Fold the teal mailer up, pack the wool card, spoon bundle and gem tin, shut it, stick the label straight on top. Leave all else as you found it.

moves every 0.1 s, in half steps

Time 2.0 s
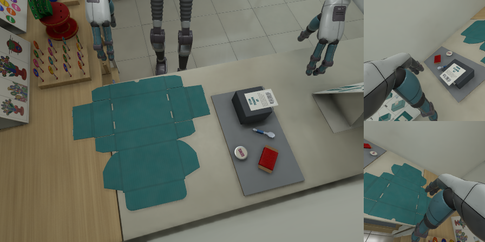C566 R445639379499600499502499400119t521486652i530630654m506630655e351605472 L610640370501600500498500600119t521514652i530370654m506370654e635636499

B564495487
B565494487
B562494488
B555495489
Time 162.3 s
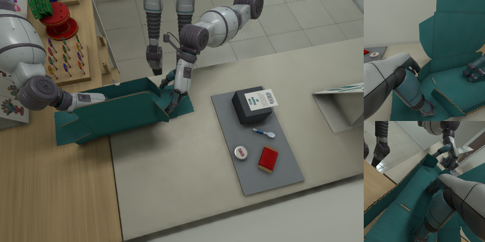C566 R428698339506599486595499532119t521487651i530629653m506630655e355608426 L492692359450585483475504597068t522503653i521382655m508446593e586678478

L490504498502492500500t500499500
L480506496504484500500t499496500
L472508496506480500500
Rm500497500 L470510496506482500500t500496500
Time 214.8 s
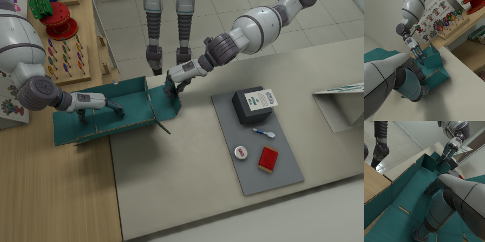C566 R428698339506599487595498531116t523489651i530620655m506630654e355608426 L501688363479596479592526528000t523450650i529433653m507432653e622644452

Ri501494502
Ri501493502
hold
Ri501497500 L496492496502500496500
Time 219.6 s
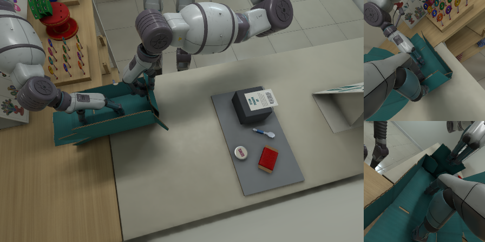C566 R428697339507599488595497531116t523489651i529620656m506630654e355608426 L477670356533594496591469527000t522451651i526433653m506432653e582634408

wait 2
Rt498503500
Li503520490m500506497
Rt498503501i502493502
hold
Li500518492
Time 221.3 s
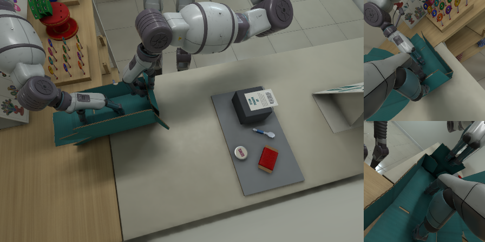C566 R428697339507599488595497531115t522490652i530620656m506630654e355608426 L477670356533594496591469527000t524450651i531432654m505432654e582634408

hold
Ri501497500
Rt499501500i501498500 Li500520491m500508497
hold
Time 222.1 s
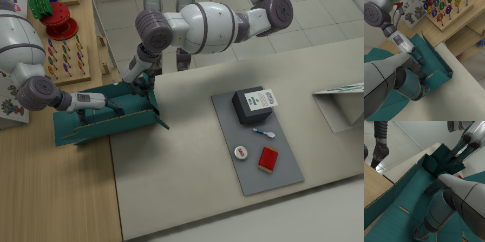C566 R428697339507599488595498532115t522490652i530621655m506630654e355608426 L477670356533594496591469527000t524450651i531433654m506432654e582634408

Ri501496501 Li497519491
hold
Ri501495501
Lt504475489i500520490m500508496
Ri501494501
hold
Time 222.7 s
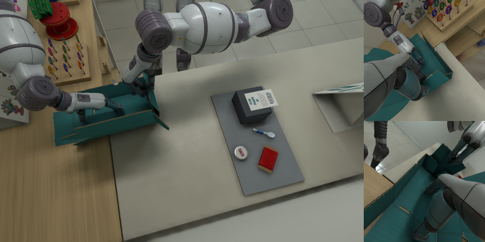C566 R428697339507599488595497532115t523490651i529621655m506630654e355608426 L477670356533594496591469527000t523451651i529434654m505433654e582634408

Ri501495501
hold
hold
Rt500501500i502494501
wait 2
Ri502493502
hold
Ri501492502
Ri501491502
Ri501492501
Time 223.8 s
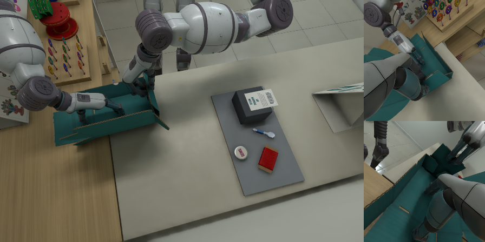C566 R429697339507599488595497532116t523490651i529620656m506630654e355608426 L477670356533594496591469527000t523451651i530434654m505433654e582634408

Rt501502500
Ri502493501
Ri501491502
Ri501490502
hold
Ri501491502
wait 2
Ri502493501
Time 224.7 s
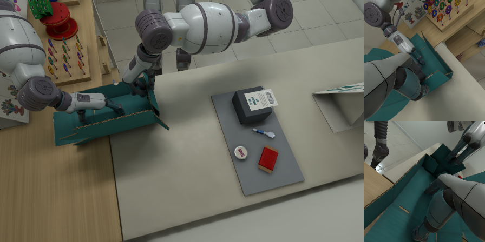C566 R429697339507599488595497532116t523490651i529621656m506630654e355608426 L477670356533594496591469527000t523451651i530434654m505433654e582634408

hold
Ri502494501
Ri502492502
Ri502493501
Ri501492502
Ri501493501 Lt504477491i499518492m501507497
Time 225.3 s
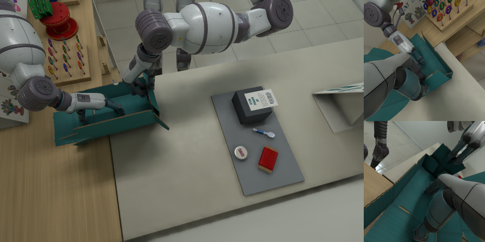C566 R429697339507599488595497532116t523490651i530621656m506630654e355608426 L477670356533594496591469527000t523451651i529434654m505433654e582634408

L510502500498500506500t502488496i500509497m500503499
Ri502494501 L526506504496500516500t500499500i501500500m500501500
L540508507494498522500t500501500i501500500m500499500
L544506509494498524500t500499499i500501499m500501499
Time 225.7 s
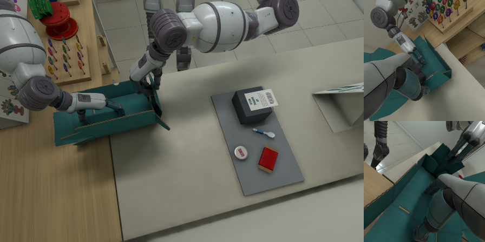C566 R429698339506599487595498531116t523490651i530621656m506630654e355607426 L482671357523597492594480529001t523453652i530432654m505431655e590637414

Ri501493501 L538508509496500522500i500501499m500501499
Rt501502501i501493502 L528510506496500518500t500499499m500500499
L522510504496500514500t500502500i500496500m500496500
Ri501492502 L518510504498500512500t500504500i500494500m500493500
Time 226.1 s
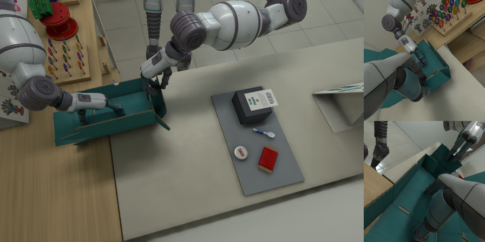C566 R429698339506599487595498532116t523489651i530620656m506630654e355608426 L487672359511599489595493529004t522454652i530430654m505430654e601639424

R492500502i501494501 L518512502498500510500t500505500i500493500m500493500
R488464500t501505502i501493501m500494500 L516510502498500510500t499504501i500496501m501496501e532502524
R486424498t500503501m500497500 L516508502498500510500t499505501i500496501m501496500
R492394498t498497500i500508498m500500501e474448508 L516506504498500512500m501498500
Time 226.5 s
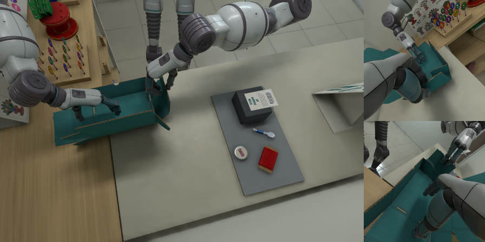C566 R427687338506599487595499532107t524493653i531613657m506627654e352604427 L490673359504599487596500529016t522460653i530424655m506423654e607640429

R494404504502506500500i499514497m500503500e476452510 L518508508498500510500t500506501i500495500m500496500
R492426504506516496500t498495500i499513497e476466516 L518504508498500510500
R484454504508526494500i499507498 L512474502498500508500t500504500m500497500
R478474504508532492500 L504438500500498506500t500506500i500495500m500495500
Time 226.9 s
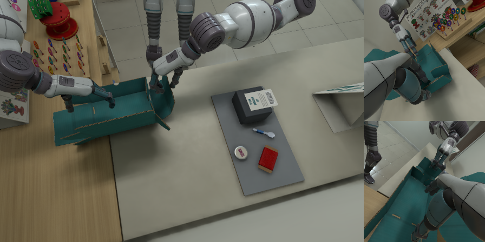C566 R425673339506599489598496519119t521487652i530628654m506629654e347596431 L493670360497599485595507529025t522465653i530420654m506420654e612640434

R474490506510536490500i500501500 L482426492502488504500t500508500i500492500m500492500
R472498508510538490500 L454452483506474502500t500511500i500489500m500490500
R472504508510538490500 L434486479508464502500t500511500i500489500m500489500
R472502508508538490500 L428502477508460500500t500512500i500489500m500489500
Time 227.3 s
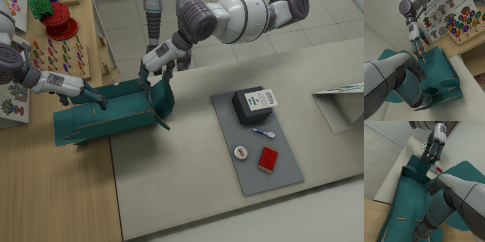C566 R419672340510599494599489492119t521487652i530629654m506629654e341596438 L484661357497599488588508547050t521478653i530407655m506407654e605641428

R472504508508538492500e473490542 L428512477508460500500t500512500i500489500m500489500
R472504510508538492500e473486540 L428520481506462500500t500512500i500489500m500489500
R474502508508538490500 L430526483506462500500t500511500i500489500m500489500
R472506510508538490500 L432530485506460500500t500511500i500489500m500489500
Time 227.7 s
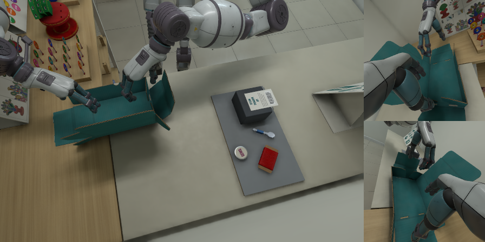C566 R414672342515599497592485465119t521487652i530628654m506629654e336594446 L470665353499600494572505569078t521492653i530393655m506393655e588647423

R472504508508538492500 L430530483506460500500t500511500i500489500m500489500
R472502508508536492500 L430530483506460500500i500492500m500491500
R472504510510538492500 L444550487506468500500
R472504512508538490500 L466576492502480500500
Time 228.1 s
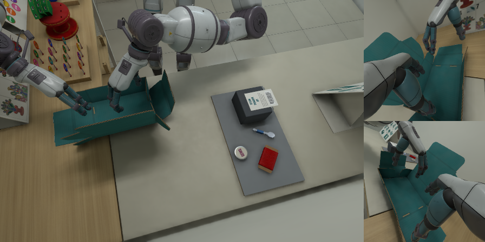C566 R408673344520598499578484440119t521487652i530628654m506629654e331592454 L458673349500600499553501585097t521501653i530384655m506383655e571654421

R474502510508538490500 L486600498500490500500
R474502510508538492500e484478532 L498612500e501530538
R474500508508538492500 L500590502
R472502510508538492500 L502548500
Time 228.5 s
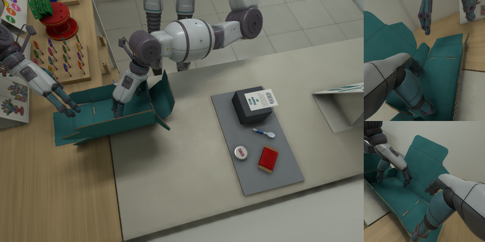C566 R403672345526597499558483421119t521487652i530628654m506629654e327588461 L457691349499600499551501586097t521501653i530384655m506383655e569659427

R472506510508536492500
R472506510508536492500 L500504502
R474508510510538492500
R476512510510538492500
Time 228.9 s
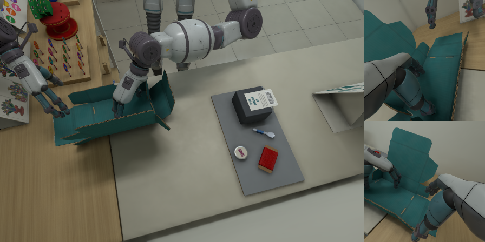C566 R397674347531595498534487407119t521487652i530628654m506629654e325585466 L457692349499600498551502586097t521501653i530384655m506383655e569660428

R480516506508538492500
R484522506508538492500
R488524504508538492500
R492526504508538492500
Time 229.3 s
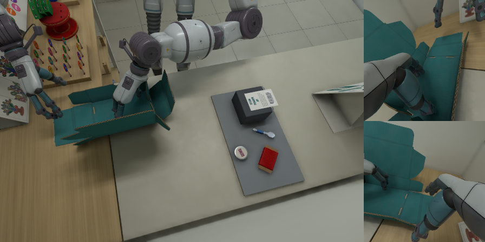C566 R395678348535593495508491401119t521487652i530628654m506629654e324584469 L457692349499600498551502586097t521501653i530384655m506383655e569660428

R496530504510538492500
R498532502510538492500
R500550500508532494500
R500574500504522496500e510538486
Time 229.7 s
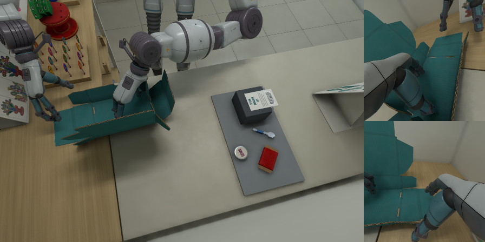C566 R394686348538592492484498401119t521487652i530628654m506629654e324589470 L457692349499600498551502586097t521501653i530384655m506383655e569660428

R500572502502512498500e510532486
R500538500
hold
hold
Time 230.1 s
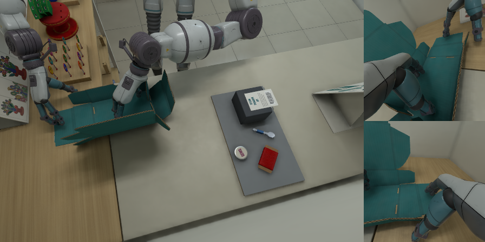C566 R394693348539592491481498402119t521487652i530628654m506629654e326593468 L457692349499600498551502586097t521501653i530384655m506383655e569660428

hold
R500500500
hold
R500498498 L500500500
hold
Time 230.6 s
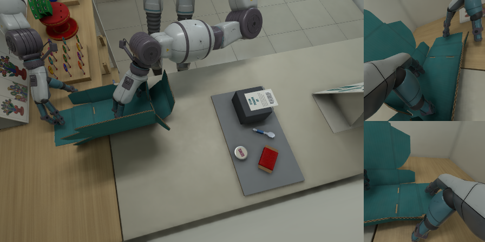C566 R394693348539592491481498402119t521487652i530628654m506629654e326593468 L457692349499600499551502586097t521501653i530384655m506383655e569660428

R500496500
hold
R500500500 L500500500
L500502500
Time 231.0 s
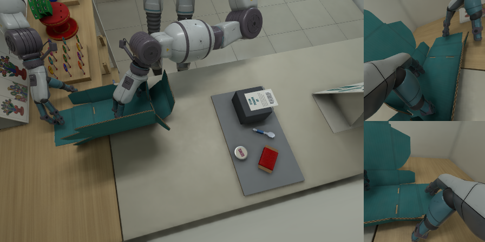C566 R394693348539592491481498402119t521487652i530628654m506629654e326593468 L457692349499600499551502586097t521501653i530384655m506383655e569660428

L504520502
L508542504
L506550506
L502536502
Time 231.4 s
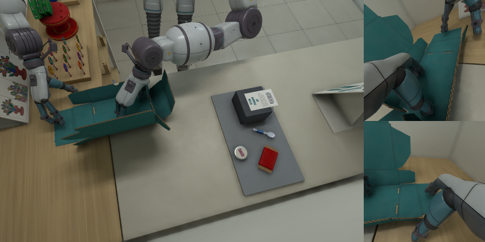C566 R394692348539592491481498402119t521487652i530628654m506629654e326593468 L458698350499600499551501586098t521502653i530384655m506383654e570662431

L502524500
L502524502
Lt501498500
hold
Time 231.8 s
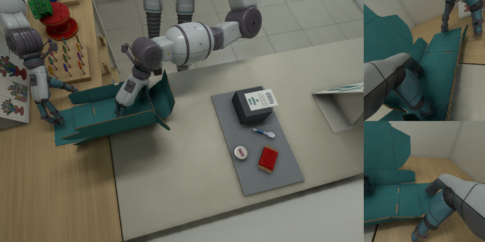C566 R394693348539592491481498402119t521487652i530628654m506629654e326593468 L458698350500600499551501586098t521502653i530384655m505383654e569662430

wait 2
Lt501497501
R498496494 Lm501500502
Lt502497501
hold
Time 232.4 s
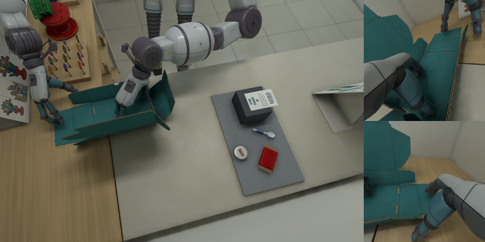C566 R394692348539592491481498402119t521487652i530628654m506629654e326593468 L458698350500600499551501586098t521502653i530384655m506383654e569662430

hold
R506496472500504500500
R513492448500508502500 Lt502497501
R519490436500510502500
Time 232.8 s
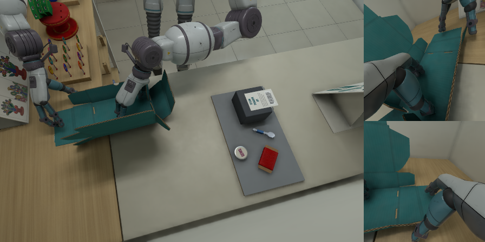C566 R396691344538592490478498402119t521487652i530628654m506629654e327595465 L458698350500600498551501586098t521502653i530384655m506383655e569662431

R519492444502514504500 Lt502497500
R525494458502524506500 Lt502496500
R528496474502532508500 Lt501497500i500502500m500501500
R536498484502534510500 Lt500493501i500503500m500502500
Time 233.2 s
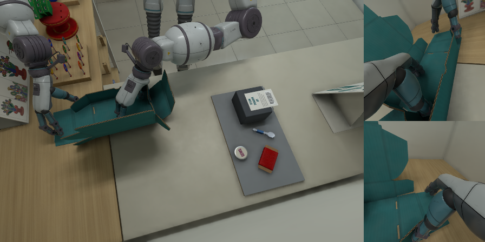C566 R399690336534593486467499406119t520487652i530628654m506629654e331600458 L458698350500600498551502586098t521502653i530384655m506383655e569662431

R542498491502532510500t503500500e525526462 Lt500495501m500502500
R552502503502526508500t504500500 Li500500501m500501500
R556502509502518506500t505499500 Lt501496500i500499500
R526504496500500498500t506498500 Lt501497501
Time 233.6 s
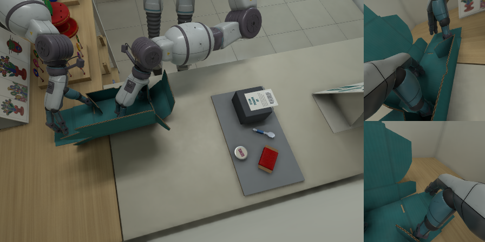C566 R409690336526595481448497415119t521490652i530628654m506629654e336605452 L458698350500600499551501586097t521502653i530386655m505383654e569662430

R484500474496482490500t504497499 Li500499500
R453498461494472484500 Li500499500
R452498463492470484500t501498499 Lt500498500
R468496474494480488500t498499500 Lt501497500
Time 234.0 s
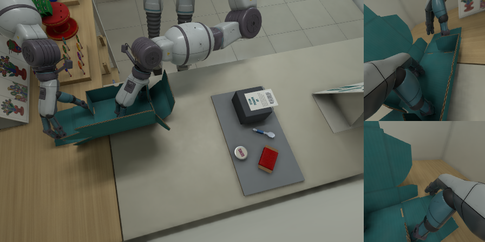C566 R404689330536592484462498407119t524487652i530628654m506629654e334602454 L458698350500600499551501586098t521502653i530385655m505383654e569662430

Lt501495501i500501500
Rt497501501 Lt501496501
Li501500500
Lt501497500i500499500
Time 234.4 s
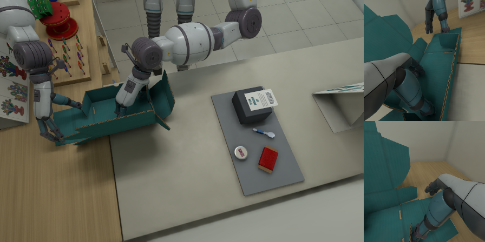C566 R403689329539591484465498406119t521487652i530628654m506629654e334601454 L458698350500600499551501586097t521502653i530385655m505383654e569662430

hold
R498504498
R498506498 Lt501498501
hold
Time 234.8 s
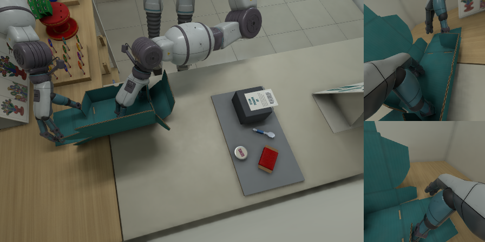C566 R403689329539591484465498406119t521488652i530628654m506629654e334602454 L458698350500600499551501586098t521502653i530384655m505383654e569662430

R500504498
R500504498
Lt501496500i500501500
R502506492500494498500 Lt501494500i500502500m500501501
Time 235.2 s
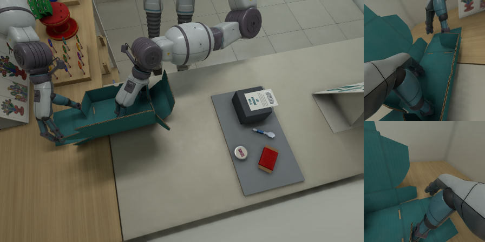C566 R403690329539591484466498406119t521488652i530628654m506629654e334602454 L458698350500600499551501586098t521502653i530384655m505383654e569662430

R504512476498480492500e506486476
R506514464498472488500 Lt501495501i500501500
R502512464498474490500 Lt501496501i500499500
R504510472498480492500 Lt501497501
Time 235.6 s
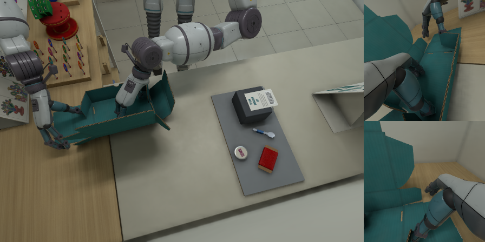C566 R405692323547588491482499402119t521488652i530628654m506629654e336598448 L458698350500600499551501586098t521502653i530385655m505383654e569662430

R502510476500482494500 Lt501497501
R502508478500484494500e514486468 Lm500500501
R506504484498482494500e512508484 Li500499500
R510508496500478494500e508534502 Lt501498500
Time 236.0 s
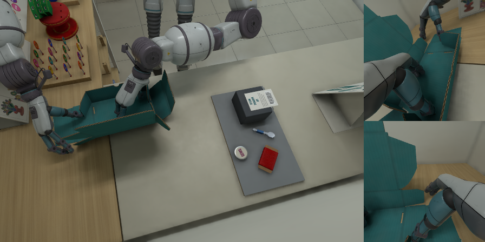C566 R406693321551586497495499400119t521488652i530628654m506629654e339596442 L458698350500600499551501586098t521502653i530384655m505383654e569662430

R514504502500476494500m500499500e510550510 Lt501497500
R518502508500474496500 Lt501496501i500501500m500501501
R520498514498472496500t500503501m500498500
R522500522500480496500t500504501m500499500 Lt501497501
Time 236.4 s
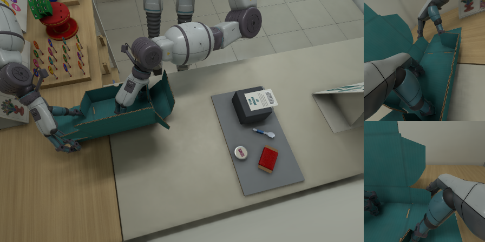C566 R410693324553584506513499401119t521489653i530629654m506628654e340605444 L458698350500600499551501586098t521502653i530385655m505383654e569662430

R510502522500492498500t500509502i500497501m500498500 Lt501496500
R504498518498500500500t500509502i500495501m500497500 Lt501495500
R504502518t500509502i500494502m500496501 Li500501500
R506502518500502500500t500508501i500495502m500496501 Lt501496501
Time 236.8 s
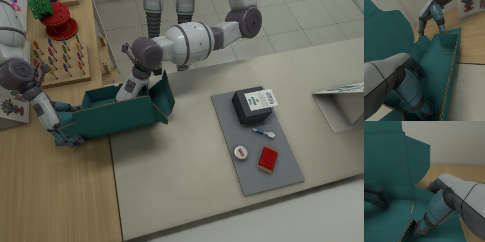C566 R411692328553584505514498401105t521499655i529625655m506625655e339605447 L458698350500600499551501586097t521502653i530385655m505383654e569662431

R504500516500504500500t500507501i500495502m500496501 Li500499500
R504500518498504502500t501505500 Lt501497501
R504502518t501504500i500496501m500498500
R504500518t501504500i500497501m500498500
